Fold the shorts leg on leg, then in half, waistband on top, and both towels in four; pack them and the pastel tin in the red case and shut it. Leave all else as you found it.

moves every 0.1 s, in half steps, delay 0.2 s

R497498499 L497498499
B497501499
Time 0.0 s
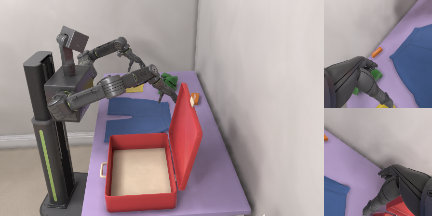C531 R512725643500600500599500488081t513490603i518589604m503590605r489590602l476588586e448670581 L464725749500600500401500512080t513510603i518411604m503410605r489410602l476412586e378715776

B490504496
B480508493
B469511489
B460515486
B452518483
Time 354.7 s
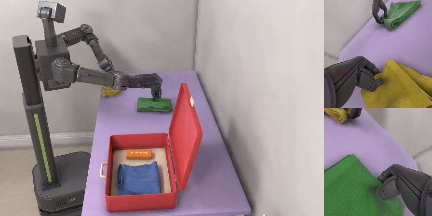C531 R493771732500599490502510599005t513534602i517552605m504552605r490547603l477547592e446702662 L428770775491600499400491496003t515466603i519449605m504450605r489454603l477454592e369687828

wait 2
Rt503524488m500490496r500497499
Rl500499500
R499500496 L496502500
R499494496i501480492 L496496500
R498486494m500489495 L495486498
R498478494 L493478498
R497470493t504525487 L493468498m500509496
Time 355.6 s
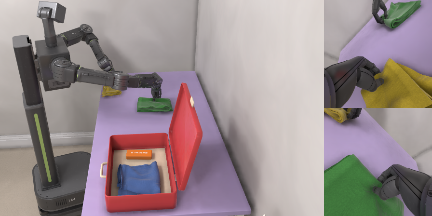C531 R492770732500599489502511599004t513534602i514551605m503552606r489547603l477546592e446701662 L428770775491600499400491496003t514466603i517449605m504451605r489455602l477455592e369687828

R497462493 L493462498
R498460494r500498499l500499500 L493460498
R498460494 L493462498
R499466496 L495468498
R499472496r500498500 L496472500
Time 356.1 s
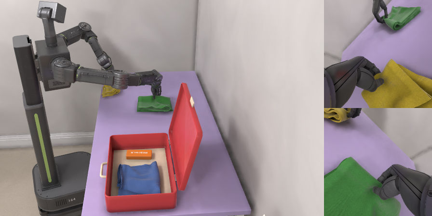C531 R492763731500599489502511599004t512534602i514551605m503551605r489545602l476545592e447698659 L427763775491600499401491496003t514466603i517449605m504451605r489456602l477455592e367683829

R499480496 L497480499
L497488499
hold
R497496499
hold
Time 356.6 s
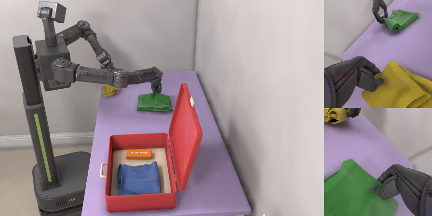C531 R493760730500599489502511599004t512534603i514551605m503551605r489545603l476545592e447696658 L426759775491600499401491496003t514466603i517449605m504451605r489456602l477455592e365681830

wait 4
R499492496 L497490499
R498482494 L496482500
R498470490 L496470500e494480500
R497462486 L493462498e495474498
R498454484 L493456498
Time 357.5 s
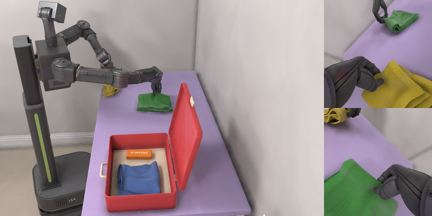C531 R493758730500599489502511599004t512534603i514551605m503551605r489545603l476545592e447695657 L426758775491600499401491496003t514466603i517449606m504451605r489456602l477455592e365680830

R499450481 L490452497i499520492
R499450481 L491452499
R499452481e501472487 L491454499t502474486
R499458486m501490496 L493460498t501473486m500510496r501502500l500501500
R499468487 L495466498i493517493
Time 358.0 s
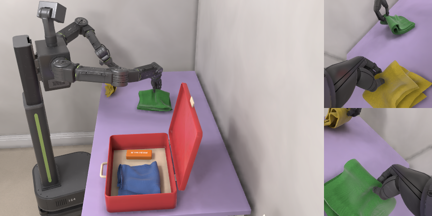C531 R493749727500599489502511599004t512534603i514551605m503551605r489545603l476545592e447690652 L425749775491600499400491496003t516467603i523452605m504451605r489456602l477455592e362674830

R497478493 Lt501472485
Rt504526486i503480492 L497488499l500501500
Lt501471485r500502500
Li493517492m501510496
Rm502490495r500498499l500499500
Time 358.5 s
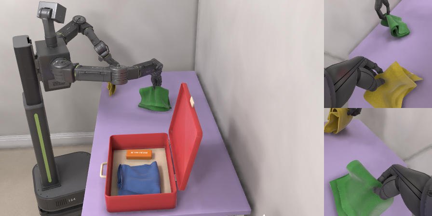C531 R493744725500599489502511599004t512534603i513551605m502550606r489545603l476545592e446687651 L424744775491600499401491496002t516467603i524452606m503452605r490457603l477456592e360672830

Li495519491l500501500
Li500521491
Lt503471484
Li499521491
hold
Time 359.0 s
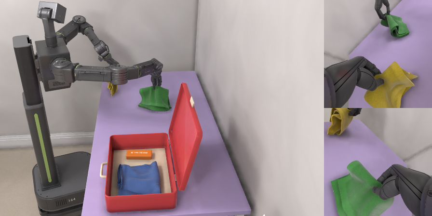C531 R493744725500599489502511599004t513534603i514550605m504550606r489545603l476544592e446687651 L424744775491600499401491496002t513466603i516450606m503453605r490458603l477457592e360672830

hold
Lt503471484r500502499
Lm500510495l500501500
hold
hold
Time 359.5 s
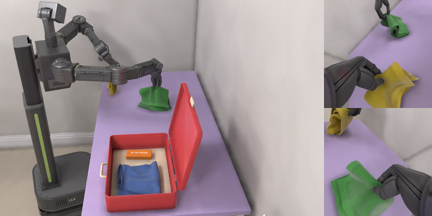C531 R493744725500599489502511599004t513534603i514550605m504550606r489545603l476544592e446687651 L424744775491600499401491496002t514466604i519451606m503452606r489459603l477458592e360672831

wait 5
R499490496 L497490499
R498482494503500501500 L497482499501500497500
R499470492504500500500 L497470499500500496500e493482498
R498462490506500500500 L497462499
R499454487506502500500 L497454499500498496500
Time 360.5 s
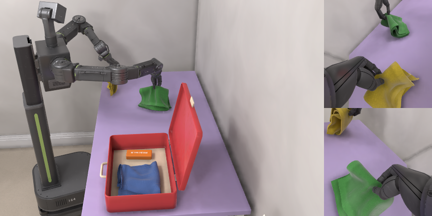C531 R493743725500599490502510599004t513534603i514550605m504550606r489545603l476544592e446687650 L424742775491600500400491496002t514466604i519451606m502453606r489459602l477458592e359671831

R499450487506502500500 L497452499502498495500
R497448488506500500500 L497450499502500493500
R497452488506500500500 L497452499
R498458490 L497460499500500496500
R499466492504500500500 L497468499
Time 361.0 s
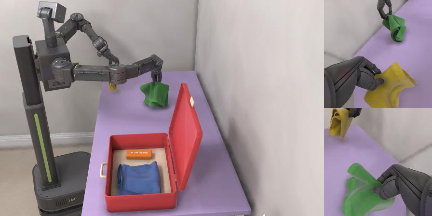C531 R493734722500600494503506600004t513534603i514550605m504550606r489545603l476544592e445684646 L424733775495600500400495496002t514466604i519451606m502453606r489459602l477458592e356667831

R498478494 L497480499
R499488496 L498488501
hold
hold
hold
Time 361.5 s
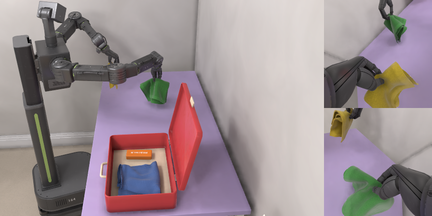C531 R493729721500600496503504600004t513534603i514551605m504550606r489545603l476544592e445683645 L424728775496600500400496496002t514466604i519450606m502453606r489459602l477458592e355666831

hold
hold
hold
hold
hold
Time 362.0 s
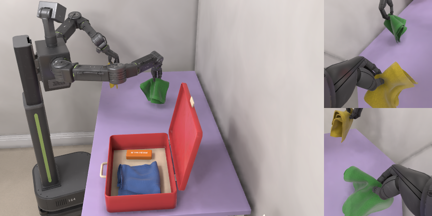C531 R493729721500600497503504600004t513534603i514551605m504550606r489545603l476544592e445683645 L424728775496600500400496496002t514466604i519450606m502453606r489459602l477458592e355666831

hold
hold
hold
hold
hold
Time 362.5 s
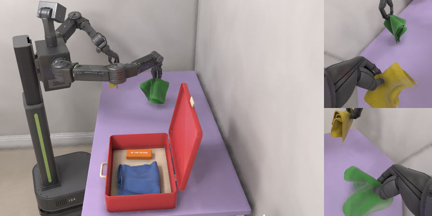C531 R493729721500600496503504600004t513534603i514551605m504550606r489545603l476544592e445683645 L424728775496600500400496496002t514466604i519450606m502453606r489459602l477458592e355666831

hold
hold
hold
hold
hold
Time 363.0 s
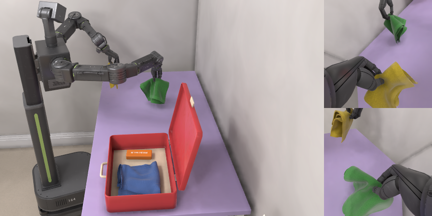C531 R493729721500600496503504600004t513534603i514551605m504550606r489545603l476544592e445683645 L424728775496600500400496496002t514466604i519450606m502453606r489459602l477458592e355666831

hold
hold
hold
hold
hold
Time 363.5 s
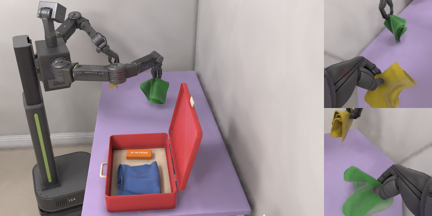C531 R493729721500600496503504600004t513534603i514551605m504550606r489545603l476544592e445683645 L424728775496600500400496496002t514466604i519450606m502453606r489459602l477458592e355666831

hold
hold
hold
R491492499500498500500 L500492500499498498500
R485484500500496500500 L501484504
R476474499502492499500 L505474507499496498500
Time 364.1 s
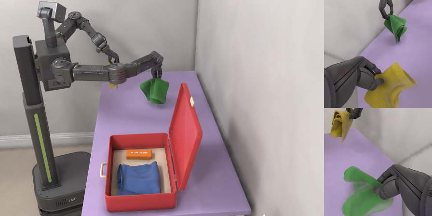C531 R493729721500600496503504600004t513534603i514551605m504550606r489545603l476544592e445683645 L424728775496600500400496496002t514466604i519450606m502453606r489459602l477458592e355666831

R470466499502490499500 L506468510499496498500
R465460499502486499500 L507462512501494497500e493480494
R461454500503484501500e494476490 L510456513501494497500
R457450500503482501500e494476490 L510452515501492497500
R453448501503482501500 L511448517499492498500
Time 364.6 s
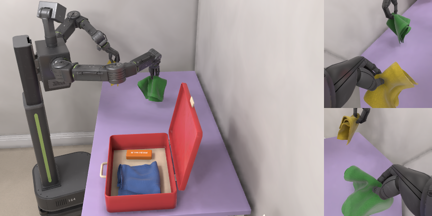C531 R488723721500600497496503600004t513534603i514551606m504550606r489544603l476544592e444680642 L426723777498600500400498493002t514466604i519450606m502453606r489459602l477458592e353663831

R451446500500480500500 L511446517499492498500
R451444500502480499500 L511446517499492498500
R452446499503480501500 L511448517501492497500
R457448500503482501500 L511450517501492497500
R460454501501484502500 L510456515501492497500
